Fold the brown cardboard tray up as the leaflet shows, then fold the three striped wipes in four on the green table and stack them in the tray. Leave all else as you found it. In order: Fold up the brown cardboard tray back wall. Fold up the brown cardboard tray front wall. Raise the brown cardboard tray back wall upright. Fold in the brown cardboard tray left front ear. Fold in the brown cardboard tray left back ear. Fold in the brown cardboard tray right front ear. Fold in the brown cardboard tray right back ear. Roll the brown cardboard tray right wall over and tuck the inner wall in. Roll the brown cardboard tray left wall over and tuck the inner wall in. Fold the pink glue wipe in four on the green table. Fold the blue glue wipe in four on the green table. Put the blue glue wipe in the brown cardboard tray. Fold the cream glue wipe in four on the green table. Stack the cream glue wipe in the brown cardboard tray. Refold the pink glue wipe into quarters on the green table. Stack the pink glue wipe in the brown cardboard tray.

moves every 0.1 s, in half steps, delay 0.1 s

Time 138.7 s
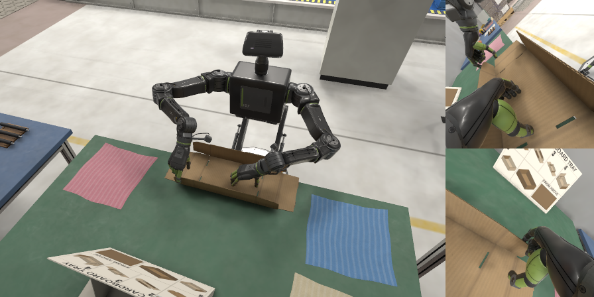C547 R454740438500600501463500407044t515507620i515588621m506544574r490540566l478539559e425697527 L521747432498600499595501467077t515499625i521408625m504408625r488407622l473407608e607718456

R503498515500502500500 Lm500503501
R504496519e493492513
R508496520500504500500e496490509
R510498521500506500500
R512500521500508500500i501499500 Lt499489500
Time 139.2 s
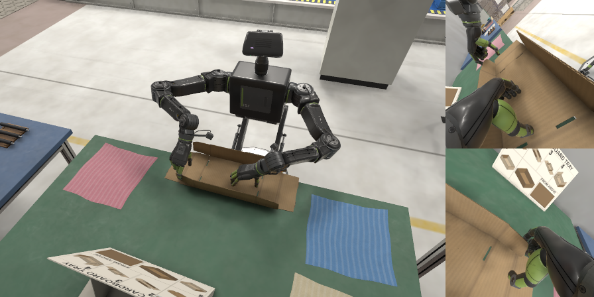C547 R455739443500600500460500408044t515507620i515589621m506544574r490540566l478539559e423696530 L521747432499600499595501468077t515499625i521408625m504408625r488407622l473407608e607717456

R512498519500508500500i501498500
R515498516502508500500
R517498516502508500500i500497500
R519498514500506500500
R519498514500506500500
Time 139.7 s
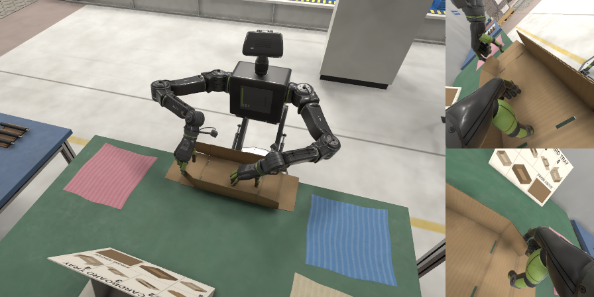C547 R459739448500600500453500412044t515507620i515588621m506544574r490540566l478539559e423696530 L521747432498600499595501468077t515499624i521408625m504408625r488407622l473407608e607717456

R520498512500508500500i500497500
R522498511500508500500 Lt499488501
R523498509502506500500
R523498507502506500500
R523500505500506500500
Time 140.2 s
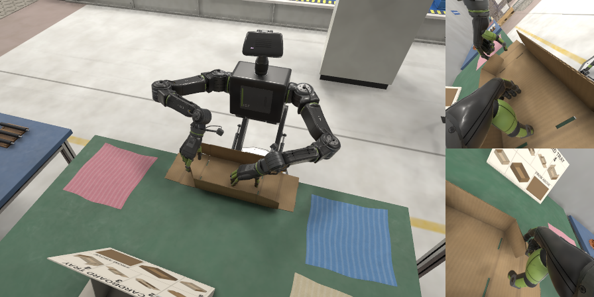C547 R465738452499600500448500415044t515507620i515587621m506544574r490540566l478539559e425695528 L521747432498600499595501468077t515499624i521408625m504408625r488407622l473407608e607717456

R524500503500506500500i500498500
R524500503500506500500
R524498501500508500500e514486485
R525498499500508500500e516488481
R523498497500506500500
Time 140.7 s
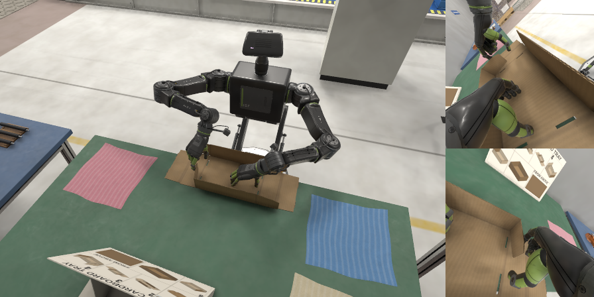C547 R471738453500600500442500418044t515507620i515587621m506544574r490540566l478539559e428693524 L521747432499600499595501468077t515499624i521408625m504408625r488407622l473407608e607717456

R524500495500506500500
R524500493500506500500
R524500491502506500500
R522500491502506500500i500499500
R521500488500508500500
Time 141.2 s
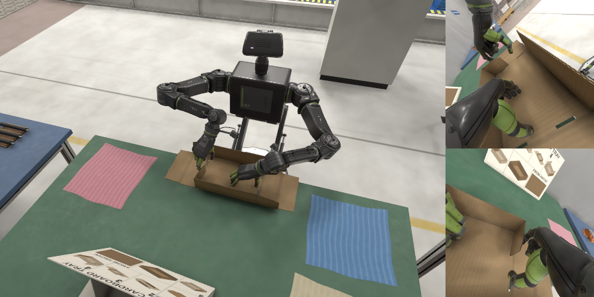C547 R478738451499600501437500422043t515507620i515586621m506544574r490540566l478539559e433692518 L521747432499600499595501468077t515499624i521408625m504407625r488407622l473407608e607717456

R521500488500506500500
R519500486500506500500i500500501
R518500483500506500500
R518500483500506500500i501500500
R518502483500504500500
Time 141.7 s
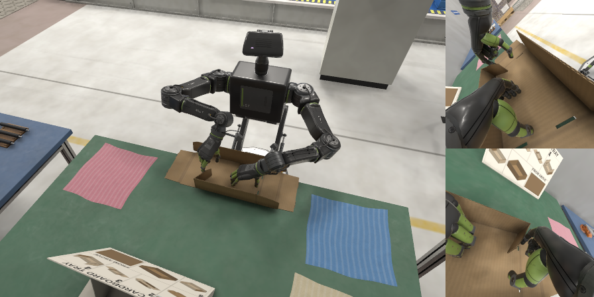C547 R483738448500600501432500426044t515507620i514587622m506544574r490540566l478539559e438691512 L521747432499600499595501468077t515499624i521408625m504407625r488407622l473407608e607717456

R514502485500504500500
R509500488
Ri500501500
hold
hold
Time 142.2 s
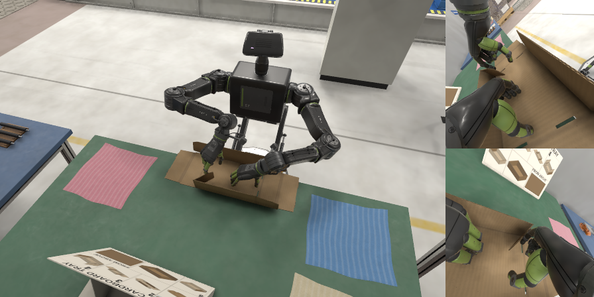C547 R486738445499600501430500428044t515507620i515587621m506544574r490540566l478539559e442691509 L521747432499600499595501468077t515499624i521408625m504407625r488407622l473407608e607717456

R493494505500498500500
R488488510500496498500e484488517
R481478514498492498500
R475472519498488500500
R475470523500484500500
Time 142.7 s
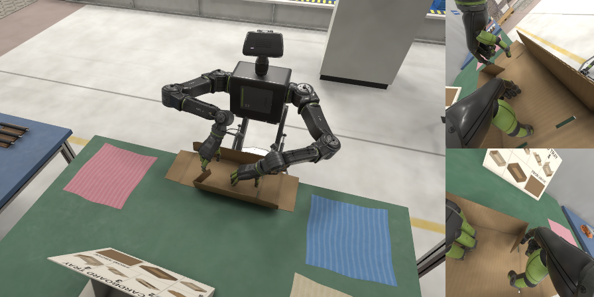C547 R483735448500600500434500425044t515507620i515588621m506544574r490540566l478539559e439690512 L521747432499600499595501468077t515499624i521408625m504407625r488407622l473407608e607717456

R475468523502480500500
R477472524500476500500
R478478524500474500500
R482484529500472500500
R485494532502470500500 Lm500504501
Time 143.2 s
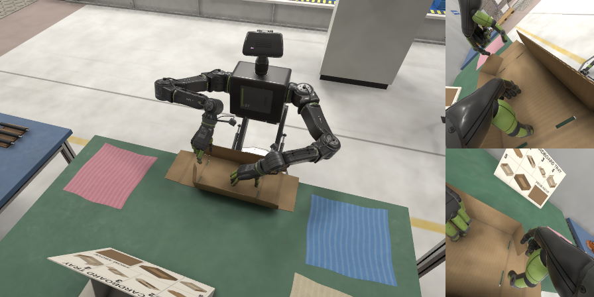C547 R477727455500600499451499413044t515507620i515588621m506544574r490540566l478539559e430688523 L521747432499600499595501468077t515499624i521408625m504407625r488407622l473407608e607717456

R489500534502470498500 Lt499489500
R490502535500470498500
R490502537500470500500
R490502535502468500500
R492502535502468500500e475510550
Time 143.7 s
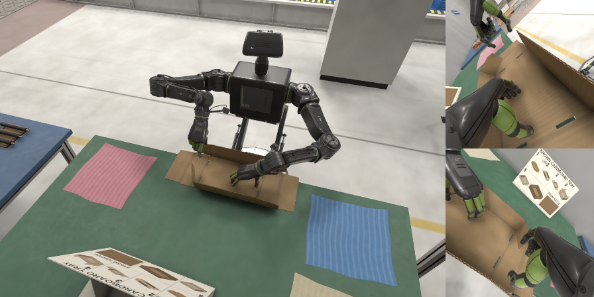C547 R474727465500600500478500402044t515507620i515588621m506544574r490540566l478539559e421692535 L521747432498600499595501468077t515499624i521408625m504407625r488407622l473407608e607717456

R492502535500470500500e476510552 Lt499488501
R490502537500470498500e481514551
R491502533502470498500e481516549
R493502525502474500500 Lm500504502
R496500520500482500500
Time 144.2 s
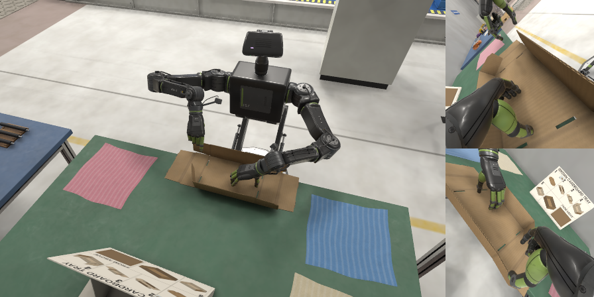C547 R472728475500600500507500400044t515507620i515588621m506544574r490540566l478539559e416695549 L521747433499600499595501468077t515500624i521408625m504408625r488407622l473407608e607717456

Lt500487501
R500500500500498500500 Lm500503502
R500502498
hold
hold
R500506498502498500500 Lm500503501
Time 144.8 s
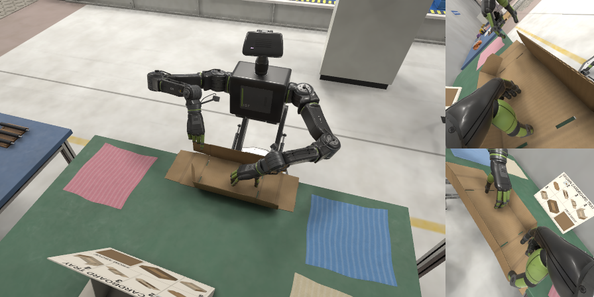C547 R471728477500600499513499401044t515507620i515588621m506544574r490540566l478539559e415697553 L521747432498600499595501468076t515498625i521408625m504408626r488407622l473407608e607718456

R500514498 Lt500489500
R501520496502498498500
R501526496500498498500
R499528496500496500500
R498528498
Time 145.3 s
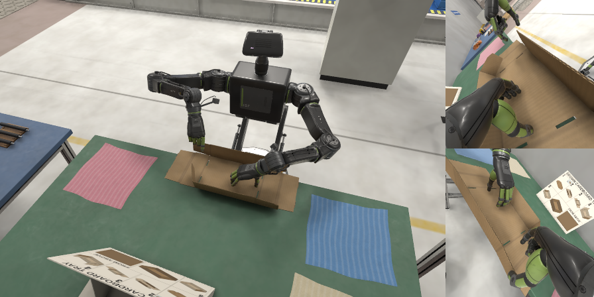C547 R471732477501600500514500401044t515507620i515588621m506544574r490540566l478539559e414698553 L521747432498600499595501468076t515499624i521408625m504408625r488407622l473407608e607718456

R499528496
R500528492 Lt500489501
R498522491
R498514491500498500500
R496506489
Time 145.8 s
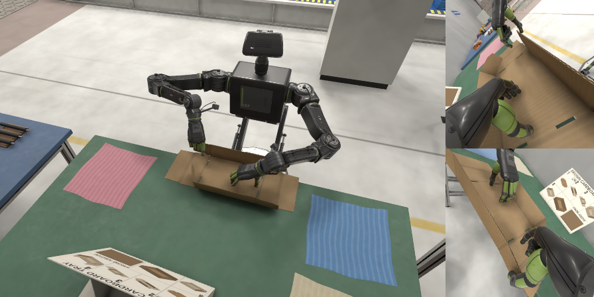C547 R471739476500600501516501401044t515507620i515588621m506544574r490540566l478539559e414701553 L521747432498600499595501468076t515499624i521408625m504408625r488407622l473407608e607718456

R497500487
R494498482500498500500
R492496478500496500500 Lt500490501
R493496474500492500500t499500500
R496498472500488500500
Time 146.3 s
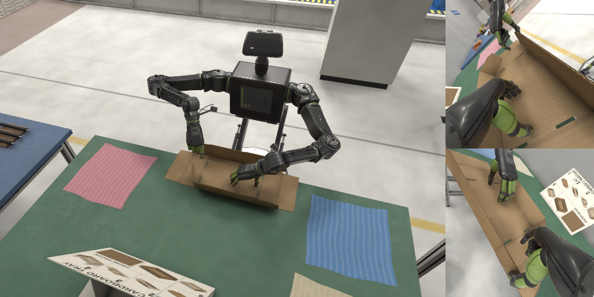C547 R469740472500600501518500402044t515506620i515588621m506544574r490540566l478539559e414702551 L521747432498600499595501468076t515499624i521408625m504408625r488407622l473407608e607717456

R498498473500488500500
R502498472500488500500 Lt501490500
R504498472500488500500e506492481
R506498473500488500500t498501499
R507498475500490500500 Lt501490501
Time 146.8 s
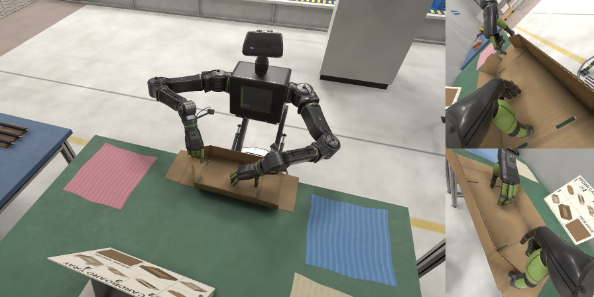C547 R469739465500600501529501404045t515506620i515588621m506544574r490540566l478539559e415702547 L521747432498600499595501468076t515499624i521408625m504408625r488407622l473407608e607717456

R511498476500488500500
R511498476500488500500
R513498476500490500500
R517500479500490500500
R519500479500488500500t499501500 Lt501491501m499502501
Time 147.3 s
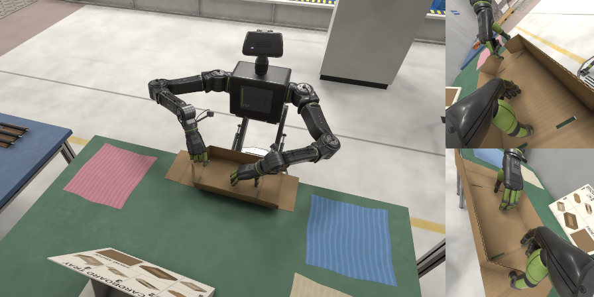C547 R472739459500600501539501408045t514506620i515588621m506544574r490540566l478539559e418701541 L521747432499600499595501468076t515499625i521408625m504408625r488407622l473407608e607717456

R519498479500488500500t500501500
R520498482500490500500
R522498484500490500500t501502500
R523500487500490500500
R523500487500490500500t501502500 Lt501491500
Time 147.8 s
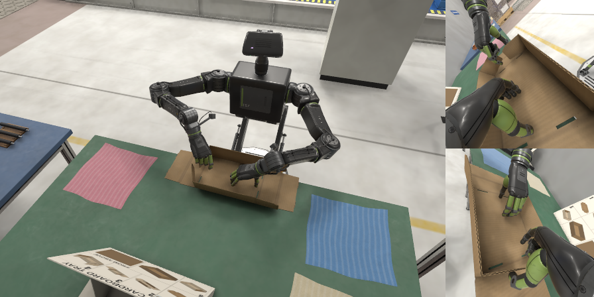C547 R477739455500600501548501412044t514506620i515588621m506544574r490540566l478539559e420702534 L521747433499600499595501467076t515499625i521408625m504408625r488407622l473407608e607717456

R523500489500490500500
R524500491500490500500t500502500
R524500493500490500500 Lm500501502
R526500495500490500500
R525500497502490500500t499501499 Lt501491501
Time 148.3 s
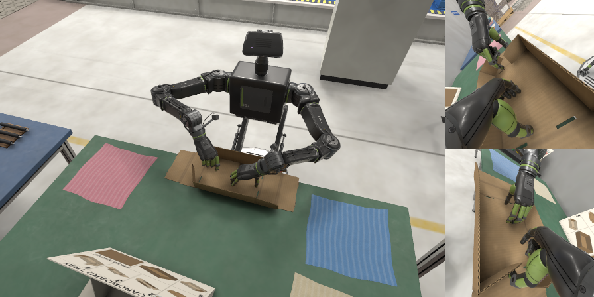C547 R483738452500600500556501417042t514508620i515588621m506544574r490540566l478539559e423702529 L521747432499600499594501467076t515499624i521408625m504408625r488407622l473407608e607717456

R525500499500490500500
R526500502500490500500
R524500501500492500500
R524500503500492500500e506492493
R525502505500494500500
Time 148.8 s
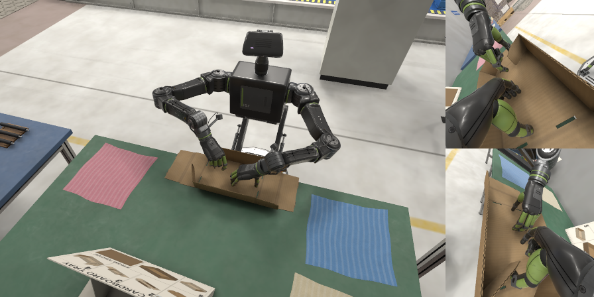C547 R490739452499600501564501423042t513509619i515588621m506544574r490540566l478539559e425702525 L521747432498600499595501467076t515499624i521408625m504408625r488407622l473407608e607717456

R523502507
R518500504
R514500503 Lt501492501
R508500502
hold
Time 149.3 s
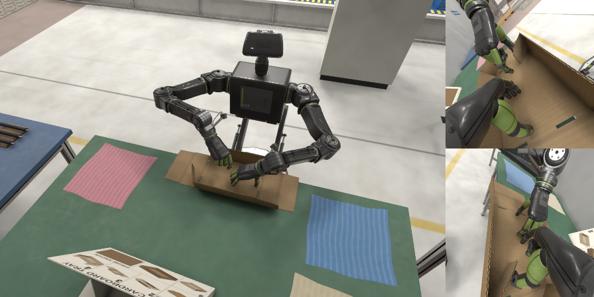C547 R496739454499600501566501425042t513509619i515588621m506544574r490540566l478539559e427701523 L521747432498600499595501467076t515498624i521408625m504408625r488407622l473407608e607718456

Lm499501501
hold
hold
Rt501501500
hold
Lt501493500
hold
hold
Lt501493501
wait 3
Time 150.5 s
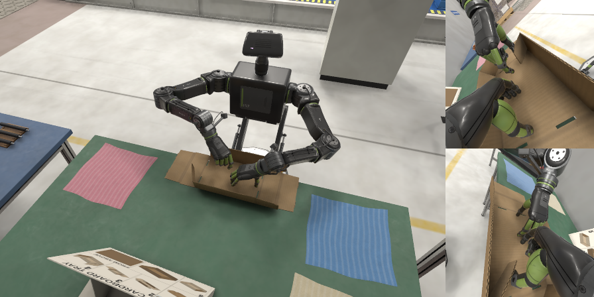C547 R496739454499600501566501424041t513510619i515588621m506544574r490540566l478539559e427701523 L521747432499600499595501467076t515499624i521408625m504408625r488407622l473407608e607718456

hold
Rt500499500
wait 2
R496494499500498498500
R490486500500496498500 Lm500500502
R482478500500494500500
R478470499500494500500
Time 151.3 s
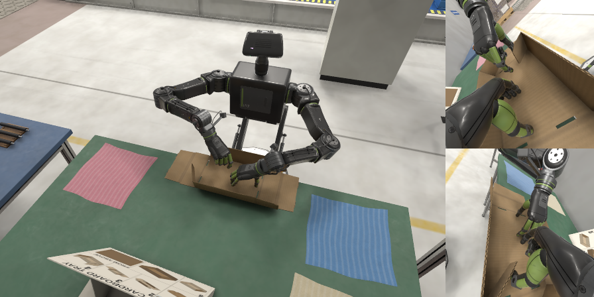C547 R495737454500600501567500425042t513509619i515588621m506544574r490540566l478539559e426701524 L521747432499600499595501467076t515499624i521408625m504408625r488407622l473407608e607717456

R478468497500492500500t501501500
R478468495500488500500t502499501
R481470492500484500500t502498501 Lm499500501
R486472489500482500500
R493482486500478500500
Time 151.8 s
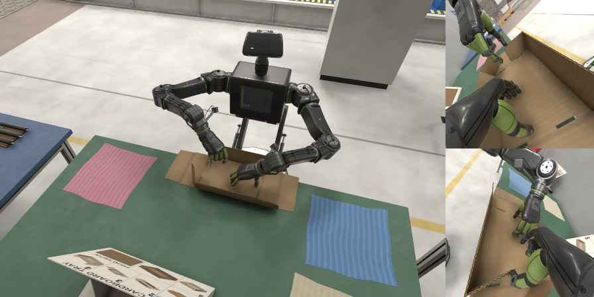C547 R489729453500600500574500433043t515508620i515588621m506544574r490540566l478539559e426699525 L521747432498600499595501467076t515499624i521408625m504408625r488407622l473407608e607718456

R498488483500472498500
R500496480502470500500
R502498480500470500500
R503498484500476500500
R501498488500484500500
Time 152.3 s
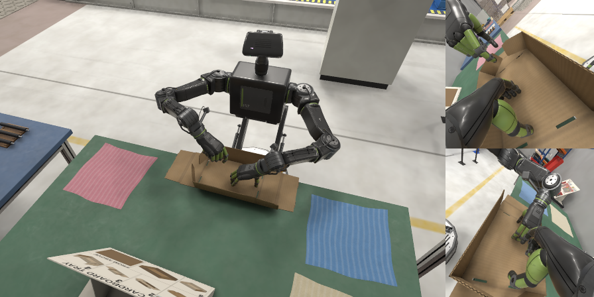C547 R488726449500600500588500453044t515507620i515588621m506544574r490540566l478539559e430700519 L521747432499600499595501467076t515499624i521408625m504408625r488407622l473407608e607717456

R500498492500492500500 Lt501494500
hold
Lm499499502
Lt501494501
L504528501
L504516501
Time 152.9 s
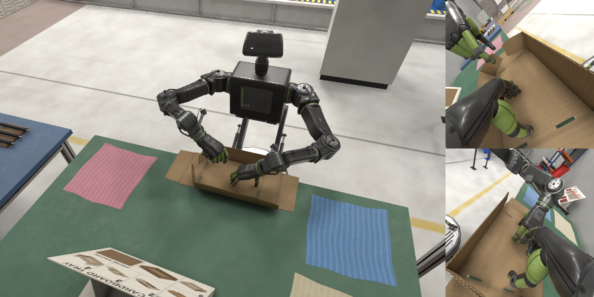C547 R488726447500600500592500460044t515507620i515588621m506544574r490540566l478539559e432701516 L521747432498600499594501467076t515499624i521408625m504408625r488407622l473407608e607718456

R500502500 L502504500
R500506498500498500500e500496500 L502494500m500500501
R500512498500496500500 L502482500t501499500
R502520498500496500500 L504466501t500504500
R504528499500494500500 L504454501t499505499m500501499
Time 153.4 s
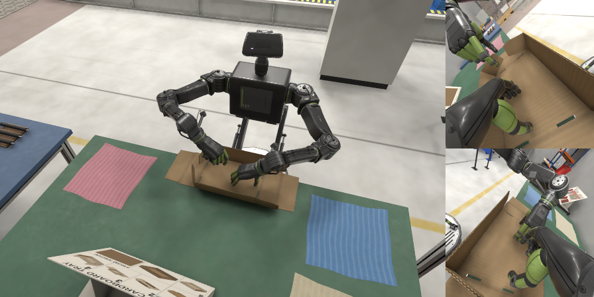C547 R488728446500600500592500462044t515507620i515588621m506544574r490540566l478539559e432700516 L521745432500600500594500467071t516494625i521408625m504407627r488407622l473407608e607716456

R505532497500494502500 L505452497500494500500
R503532495500494502500 L508456493500490500500
R503532495500494500500 L512464490500482498500
R503532497500494500500 L515470489500474498500
R502532498 L517472487500470498500
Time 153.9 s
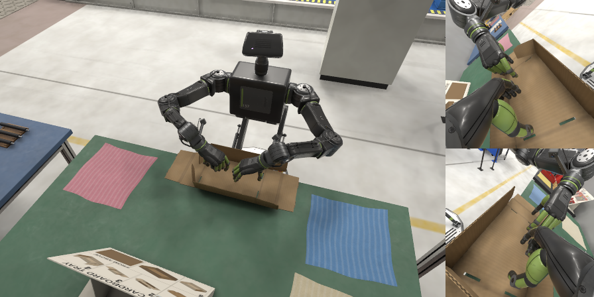C547 R489738445500600501594500467044t515507620i515588621m506544574r490540566l478539559e433705515 L524734430500600501597500477076t515498624i521408625m504408626r488407622l473407608e607711455

R502530500 L517472487500468500500e525480505
R500532502 L517472489500470500500
R500530502 L515472489500470500500
R500526502 L512478490500476498500
R500516502 L510484494500484498500
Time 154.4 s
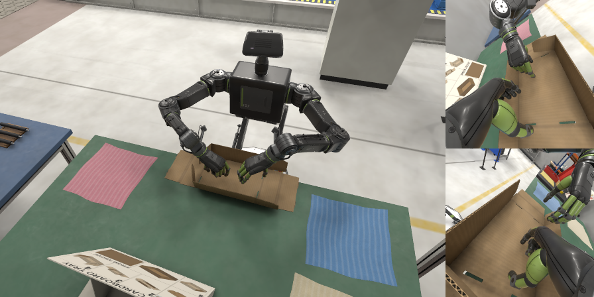C547 R489746445499600501595501468044t515507620i515588621m506544574r490540566l478539559e433710515 L528727426501600501600499506076t515498624i521408625m504408626r488407622l473407608e613706456

R500508502 L505492497500492500500
L502496500
hold
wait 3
R501496504
hold
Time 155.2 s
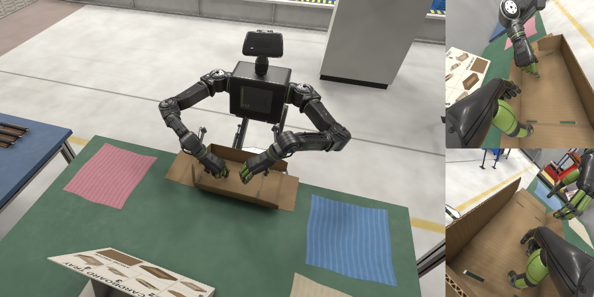C547 R489748445500600501595501468044t515507620i515588621m506544574r490540566l478539559e433711515 L529726425501600501599499511076t515498624i521408625m504408626r488407622l473407608e614705457

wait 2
R500500502
R500506502
R502512502
R502512502
R500516502
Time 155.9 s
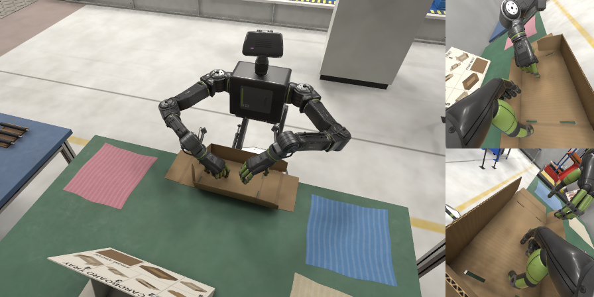C547 R489749445500600500595500468044t515507620i515587621m506544574r490540566l478539559e433712515 L529726426501600501599499511076t515498624i521408625m504408626r488407622l473407608e614705457

R500516502
hold
R500518502
hold
hold
Ri500501501
hold
Rt500499501
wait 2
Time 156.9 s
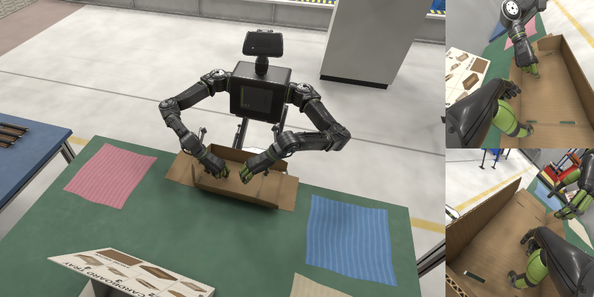C547 R489749445500600500595500468044t515506620i515587621m506544574r490540566l478539559e433712515 L529726426501600501599499511076t515498624i521408625m504408626r488407622l473407608e614705457

Lt500501500m500501499
Lt500504500i498496500m500513497r500507499l500501500
Lt500508500i496491500m501535482r500532490l502519503
Ri500503501 Lt500511499i495489498m502542463r502550467l506546491
Rt499500500 Lt500510499i496492498m502533454r503542451l507553465
